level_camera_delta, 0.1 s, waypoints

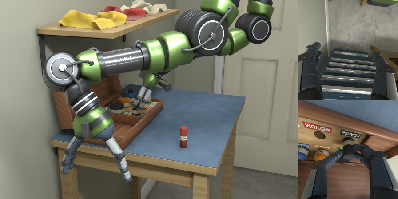R -49 486 1330, -48 88 -2, 3 0 -100, 21, tips 0 -20 145, 12 19 146, -12 18 146. L -122 434 752, 0 100 0, 95 0 -31, 126, tips 0 75 145, 12 -74 147, -12 -74 147. Base. Camera 559, 0 33 94, 100 0 0

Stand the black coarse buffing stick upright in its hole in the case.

R500508500500500500486t500509498i500492498m500492497 L500500500500500500500
